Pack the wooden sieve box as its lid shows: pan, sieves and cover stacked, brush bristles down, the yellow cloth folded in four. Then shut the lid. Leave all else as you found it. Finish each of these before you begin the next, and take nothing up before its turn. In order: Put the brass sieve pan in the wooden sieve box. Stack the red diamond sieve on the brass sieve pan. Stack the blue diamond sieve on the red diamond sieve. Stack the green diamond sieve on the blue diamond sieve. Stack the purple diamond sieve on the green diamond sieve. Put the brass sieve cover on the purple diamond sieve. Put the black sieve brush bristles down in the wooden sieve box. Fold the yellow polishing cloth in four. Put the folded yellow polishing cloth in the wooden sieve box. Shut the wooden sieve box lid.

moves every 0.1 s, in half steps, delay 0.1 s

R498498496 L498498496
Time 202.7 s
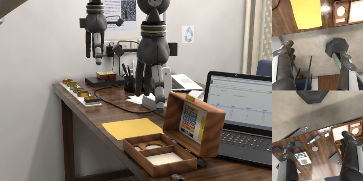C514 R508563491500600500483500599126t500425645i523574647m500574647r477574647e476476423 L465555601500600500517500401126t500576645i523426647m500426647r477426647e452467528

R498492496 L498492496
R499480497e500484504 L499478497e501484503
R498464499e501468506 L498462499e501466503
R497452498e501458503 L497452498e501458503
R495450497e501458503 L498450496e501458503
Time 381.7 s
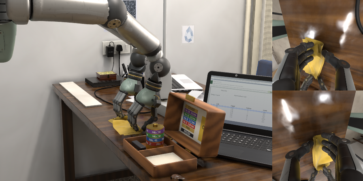C514 R503623616469595495412469464021t500480645i523519646m500519646r477519647e478516572 L488623652474595482588531536022t500521645i523481647m500481646r477482646e444516684

R508462507506500479500e522484457 L508466520510500484500
R488442504506500472500t500498500i500502500m500502500r500502500e533462427 L487446525514502479500
R481444506504510476500t500495500i500505500m500505500r500505500 L465434532514502479500
R478466509501522485500t500491500i500509500m500509500r500508500 L454430539513500481500
R482486508498530493500r500507500 L449436548509500486500
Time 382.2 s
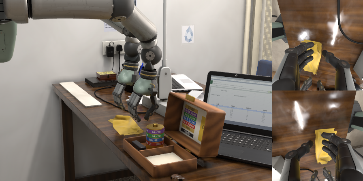C514 R504614619487599499407487466024t500478645i523520646m500520646r477521647e483510559 L488613659489599491592514537022t500521645i523481647m500481646r477481646e437506696

R487494508498536495500r500505500 L444438554507500492500
R487498506499538497500 L444442554506500494500
R487498506498538499500 L446444549506500494500
R485498507498536499500 L457456536506500496500
R484498509499536497500 L470468525505500498500
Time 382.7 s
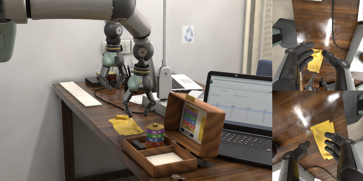C514 R500612621491600501400491498039t500471645i523528647m500528646r477528647e484511557 L474597673499600498593502538022t500521645i523481647m500481646r477481646e420495713

R485500507499538497500 L485484512
R485500507499536497500 L495496502
R485500507499536497500e499496510
R484500509498538499500e497490514 Le506494496
R484498509498536499500
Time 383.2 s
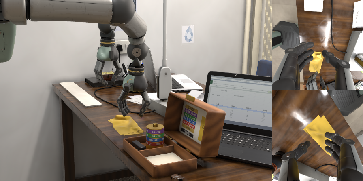C514 R497613624494600502405494532040t500471645i523528647m500528646r477528647e484513557 L470593677500600500592500538022t500521645i523481647m500481646r477481646e415493716

R484500509499536497500
R484500509499538497500
R485500507499536497500e496494516
R485500507499536497500e496492516
R484498509499536497500
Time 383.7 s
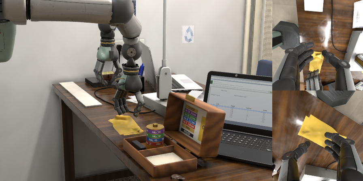C514 R493613627496600502422496563040t500471645i523528647m500528646r477528647e483513559 L470593677500600500593500538022t500521645i523481647m500481646r477481646e415492716

R482500508498538499500e496508518
R486498510499538497500e494494521 L499496497
R487500508499536497500e494496517
R485500507499534497500e495506515
R488500504498528499500e495504515
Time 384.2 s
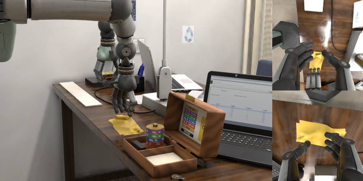C514 R489613630499600501448499586040t500471645i523528647m500528646r477528647e482512563 L470593677500600500593500538022t500521645i523481647m500481646r477481646e415492716

R490498503500520500500e497496514
R495498502e497496508
R496498499500502500500e498500506
Re499504504
hold
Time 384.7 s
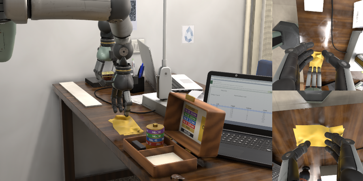C514 R487613632500600500462500593040t500471645i523528647m500528646r477528647e481512565 L470593677500600500593500538022t500521645i523481647m500481646r477481646e415492716

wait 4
R499500497
hold
hold
hold
R507514505500506500500t500504500i500497500m500497500r500496500
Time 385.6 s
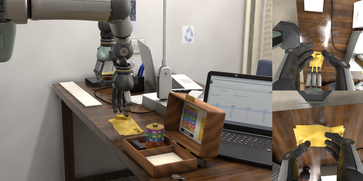C514 R487614631500600500462500593040t500471645i523528647m500528646r477528647e481512564 L470593677500600500593500538022t500521645i523481647m500481646r477481646e415492716

R517528512500512500500t500503500i500499500m500499500r500498500
R517534512502512501500t500506498i500497499m500497499r500496499
R512532508503508499500t500502500i500498500m500498500r500498500
R506530502t500502500i500499500m500499500
R500526500t500505499i500498500m500498500r500497499
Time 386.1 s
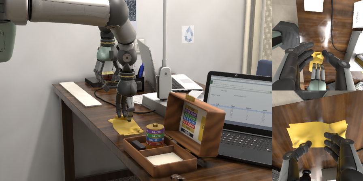C514 R491621634499600500469499595033t500475644i523526646m500525646r477525646e479517568 L470593677500600500592500538022t500521645i523481647m500481646r477481646e415492716

R499524497500500500500t500499500i500501500m500501500r500499500
R499522497t500499500i500499500m500499500r500501500
R499512497r500501501
hold
Rt500499501r500502501
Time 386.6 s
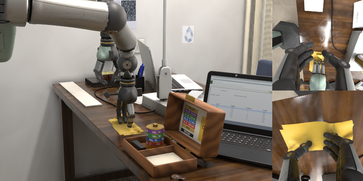C514 R491626635500600501469499595032t500475644i523525646m500524646r477523646e478521570 L470593677500600500593500538022t500521645i523481647m500481646r477481646e415492716

hold
Rt500498501
Rr500503501
R499504497t500500501r500500501
Rt500504500i500496500m500496500r500496500
hold
Rt500505500i500496500m500496500r500496500
Rt500504500i500496500m500496500r500496500
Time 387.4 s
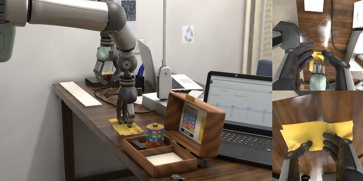C514 R491626635500600500469500595027t500477645i523522646m500522646r477520646e478521570 L470593677500600500593500538022t500521645i523481647m500481646r477481646e415492716

Rt500504500i500496500m500496500
Rt500504500i500496500m500496500r500496500
Rt500504500i500496500m500496500
Rt500504501i500496501m500496501r500497501
Ri500496501m500496501r500497501
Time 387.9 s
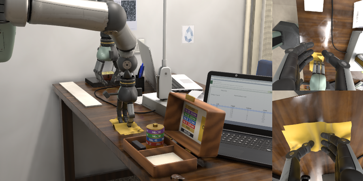C514 R491626635500600500469500595016t500482644i523516646m500516646r477515646e478521570 L470593677500600500593500538022t500521645i523481647m500481646r477481646e415492716

Rt500504500i500496500m500495500r500496500
R498506495t500502500i500498500m500498500r500498500
Rt500504499i500497499m500497499r500498500
Rt500508497i500496498m500496498r500497499
Rt500510496i500494498m500494498r500495498
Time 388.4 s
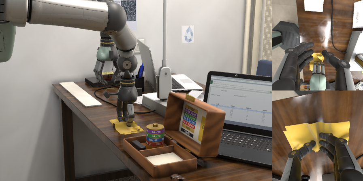C514 R491626635500600501469499595006t500488644i523512646m500511646r477511646e478521570 L470593677500600500593500538022t500521645i523481647m500481646r477481646e415492716

L499498497
hold
Rt500505498
Ri500499500r500499500
hold
R497498497t500502500i500500501m500498500r500500501
R497496497t500501500i500501501r500501501
R499496497
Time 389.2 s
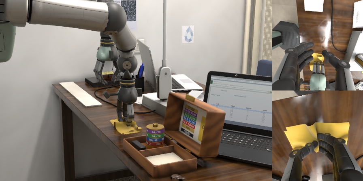C514 R491626635500600501469499595000t500492642i523507645m500509646r477507645e478521570 L470593677500600500593500538022t500521645i523481647m500481646r477481646e415492716

R499494497
R499484497t500500501
R499470497m500499500
R499458496
R499452497
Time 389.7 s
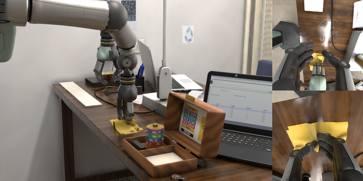C514 R491622634500600501469499595000t500491644i523508646m500509646r477508645e479518568 L470593677500600500593500538022t500521645i523481647m500481646r477481646e415492716

R499446497m500498500r500500501
R499442497e504460499
R499442497e503446503
R499440497e502446501
R499448497r500499500e501464498
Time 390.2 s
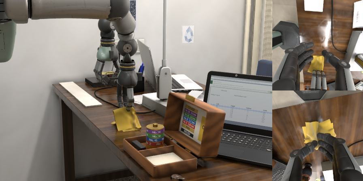C514 R491609634500600501470499595000t500491644i523508646m500509647r477508646e480508567 L470593677500600500593500538022t500521645i523481647m500481646r477481646e415492716

R497462497e497470503
R499476497e496476505
Ri500500501
hold
Ri500499500m500498499
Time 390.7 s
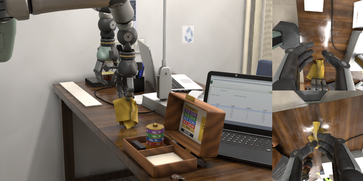C514 R491600634500600500470499595000t500491644i523508646m500509647r477508646e480501566 L470593677500600500593500538022t500521645i523481647m500481646r477481646e415492716

Rt500501500
hold
hold
hold
Rt500502499
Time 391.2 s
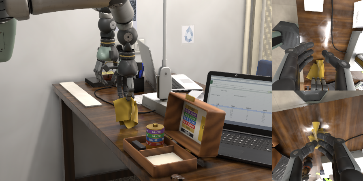C514 R491600634500600500470499595000t500491644i523507646m500509647r477508646e480501566 L470593677500600500593500538022t500521645i523481647m500481646r477481646e415492716

hold
hold
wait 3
R498496495500498500500
R501486479500492500500
R505472462501482498500
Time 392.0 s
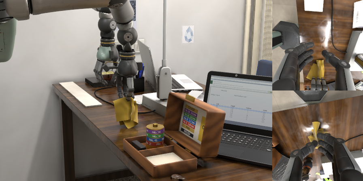C514 R491600634500600500469500595000t500492644i523507646m500509647r477508646e480501566 L470593677500600500593500538022t500521645i523481647m500481646r477481646e415492716

R508456441501472498500
R508448429500466500500
R511444423499464502500
R511444423500464500500
R511444421498464499500
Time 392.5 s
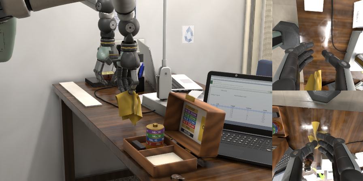C514 R493589619500600501446499584000t500492644i523507646m500509647r477508646e484491550 L470593676500600500593500538022t500521645i523481647m500481646r477481646e415492716

R511450421498464499500e496456435
R516456421498462499500e493458432
R519464422498462499500e492468433
R521474429499464497500e491478442
R521480435498464495500e490482450
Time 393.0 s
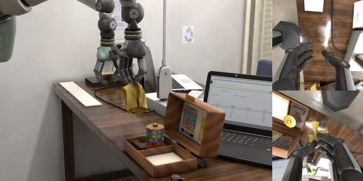C514 R497577598501600500420501560000t500492644i523507646m500509647r477508646e483480530 L470593677500600500592500538022t500521645i523481647m500481646r477481646e415492716

R520488437498464495500e490486452
R522492440498464493500
R525494437498464493500
R527496435498464493500
R527498437498466493500
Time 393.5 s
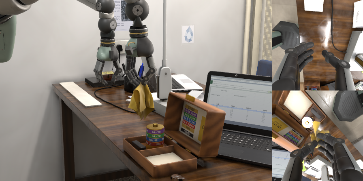C514 R504574581506600500405506530000t500492644i523507646m500509647r477508646e479476515 L470593677500600500593500538022t500521645i523481647m500481646r477481646e415492716

R527500437498466493500
R527498435498464493500e482498449
R527498437498464493500e480498450
R527500437499462491500e478502448
R526504439499464491500
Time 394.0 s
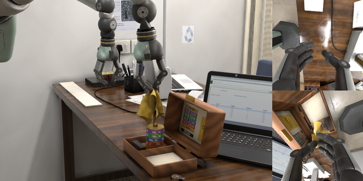C514 R512574564512599502401512497000t500492644i523507646m500509647r477508646e474476500 L470593676500600500593500538022t500521645i523481647m500481646r477481646e415492716

R528508444499466491500
R526518452500468489500e488540451
R522524461506478479500e482558438
R520530469511490470500e472566429
R520534475512494466500e467558433
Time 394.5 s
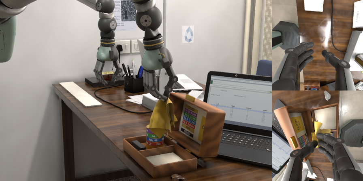C514 R520578550522597508408523468000t500492644i523507646m500509647r477508646e469484484 L470593676500600500593500538022t500521645i523481647m500481646r477481646e415492716

R518540479513494464500
R518542485515494465500
R515544486514494467500e457566447
R513536488509496474500e465552462
R508526490507498481500e475534476
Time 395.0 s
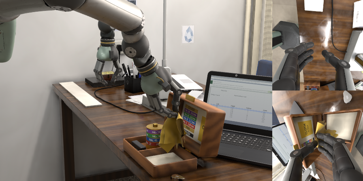C514 R526589545549584521422554468000t500492644i523507646m500509647r477507646e458500468 L470593676500600500593500538022t500521645i523481647m500481646r477481646e415492716

R503510497504498489500
R500502500
R499498502503500499500
hold
hold
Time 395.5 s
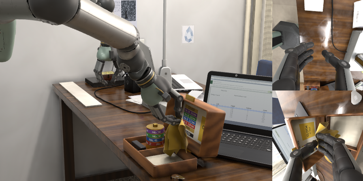C514 R527592544557579524428561469000t500492644i523507646m500509647r477507646e455504464 L470593676500600500593500538022t500521645i523481647m500481646r477481646e415492716

hold
hold
R497498503
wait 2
R497496501
hold
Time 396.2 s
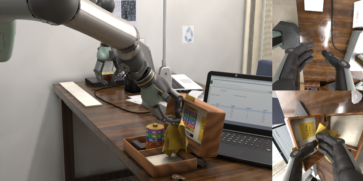C514 R527592544557579525428562469000t500492644i523507646m500509647r477507646e455504464 L470593676500600500593500538022t500521645i523481647m500481646r477481646e415492716

hold
hold
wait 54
R487476506499500504500
R476454513495500509500
R467434522493500513500
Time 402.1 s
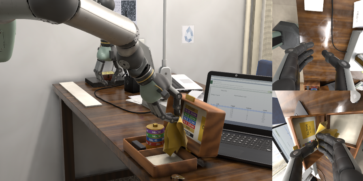C514 R526589545555580524426560469000t500492644i523507646m500509647r477507646e455504464 L470593676500600500593500538022t500521645i523481647m500481646r477481646e415492716

R461428531493502514500
R460436545493502513500e541448546
R462450565494502511500
R466472583
R469488599498500506500
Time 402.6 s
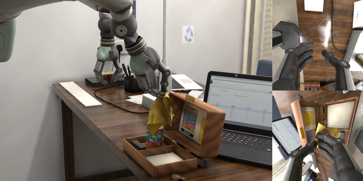C514 R516574557547586519420550467000t500492644i523507646m500509647r477507646e462493473 L470593676500600500593500538022t500521645i523481647m500481646r477481646e415492716

R472500603e563468608
R472502603499500502500e556472611
R472502603499500502500e548480610
R474504601e540486614
R483512602499500502500
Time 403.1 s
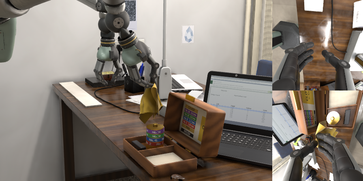C514 R510574585544588518419548467000t500492644i523507646m500509647r477507646e478484501 L470593676500600500593500538022t500521645i523481647m500481646r477481646e415492716

R493522597
R506534591501500503500
R516544580
R526552571
R530556564
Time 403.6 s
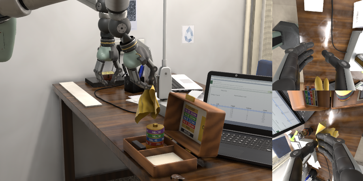C514 R512585612543589517418546466000t500492644i523507646m500509647r477507646e486490533 L470593677500600500593500538022t500521645i523481647m500481646r477481646e415492716

R530558558e503540563
R524554547
R511550527
R500546511
R492544497
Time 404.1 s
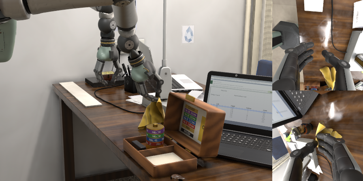C514 R517599623543589517418546466000t500492644i523507646m500509647r477507646e486498544 L470593677500600500593500538022t500521645i523481647m500481646r477481646e415492716

R483536490501500496500
R467526484504500495500
R457514478504500495500
R452510474502500494500
R450510474503500492500
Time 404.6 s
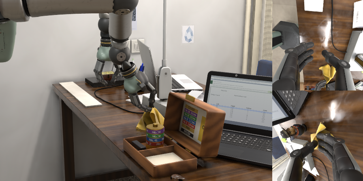C514 R510606620546587519420550467000t500492644i523507646m500509647r477507646e487504544 L470593677500600500593500538022t500521645i523481647m500481646r477481646e415492716

R451512476503500491500e500508500
R453514477506500489500e501508503
R453516477507500486500e500516506
R454518475506500483500e499530510
R457516476506500483500e498530516
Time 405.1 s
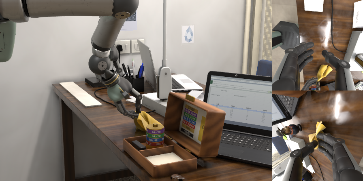C514 R498610614555580523426559469000t500492644i523507646m500509647r477507646e487507543 L470593677500600500593500538022t500521645i523481647m500481646r477481646e415492716

R466512482507500486500e496528516
R480506491503500491500e498520512 Le502500501
R491502497e498510506
Re501498503
hold
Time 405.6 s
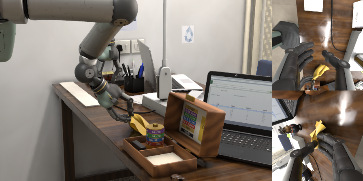C514 R492613611562574525431567471000t500492644i523507646m500509647r477507646e486512546 L470593677500600500592500538022t500521645i523481647m500481646r477481646e415492716

hold
hold
hold
hold
R499498497
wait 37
R488504492505500493500
R478512486507502486500
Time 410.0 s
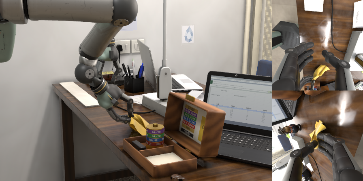C514 R492613611562574525432567472000t500492644i523507646m500509647r477507646e486512546 L470593677500600500593500538022t500521645i523481647m500481646r477481646e415492716

R473516482506502483500
R471512487508500484500e487584495
R471512487509500482500e478638443
R471516479509500480500e455664405
R468520470509502476500e453634413
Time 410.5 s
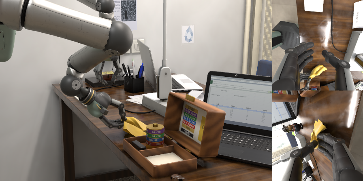C514 R485617608572562530442578477000t500492644i523507646m500509647r477507646e483533544 L470593677500600500592500538022t500521645i523481647m500481646r477481646e415492716

R465518473509502476500e465572456
R461516478507500479500e482532491
R464514483506498483500e492514510
R466516483507500486500e492510516
R466518482507500486500e491512518
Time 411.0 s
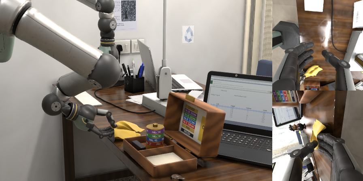C514 R476622602582546534457589482000t500492644i523507646m500509647r477507646e474554532 L470593677500600500592500538022t500521645i523481647m500481646r477481646e415492716

R465516479505500485500e488518517
R466514482505500487500e485520514
R469514485506500489500e494504528
R482508491e505492527
Re505492515
